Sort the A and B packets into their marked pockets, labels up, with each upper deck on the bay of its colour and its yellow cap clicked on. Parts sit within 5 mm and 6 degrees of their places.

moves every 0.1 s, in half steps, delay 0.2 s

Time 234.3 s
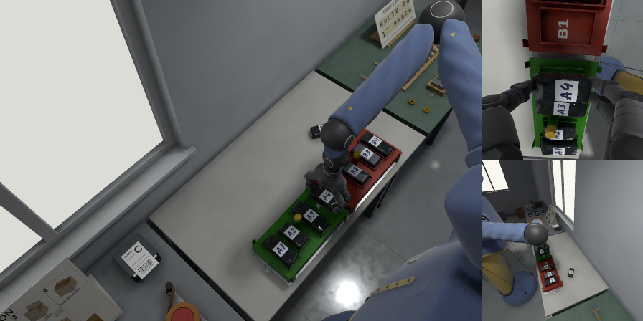C557 R557825414500600501572501430100t500437677i515559678m485560678e629697480

R500502497500500500500
R500496497
hold
hold
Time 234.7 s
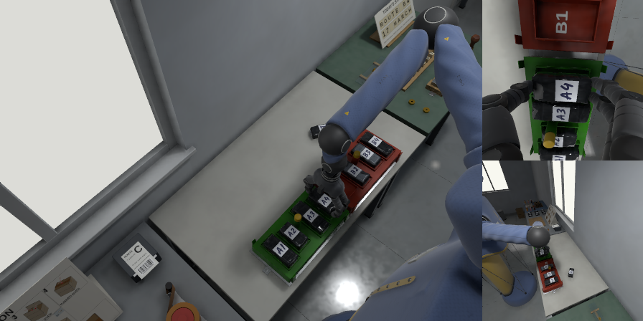C557 R557829413500600500571500430100t500437677i515559678m485560678e628701480

hold
R500500497
R500504497
R500506497
R499506496
R499506496
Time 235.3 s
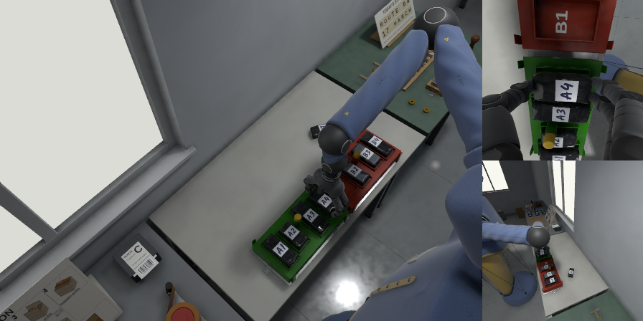C557 R557830413500600500571500430100t500437677i515559678m485560678e628702480

R500506497
R501506499
R500506497
R500506497
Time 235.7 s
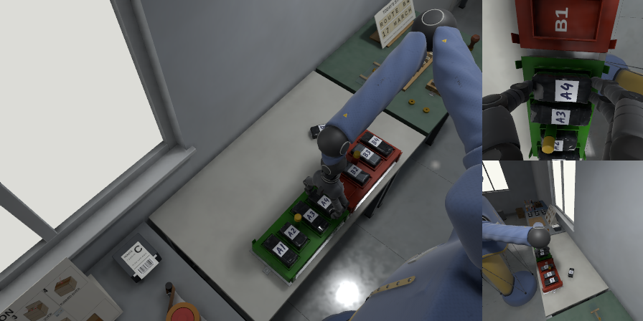C557 R557832413500600500571500430100t500437677i515559678m485560678e628704480

R500506497
R500506497t500506500i500496500m500496500
Rt500499500i500500501m500500501
Rt500498500i500502500m500502500
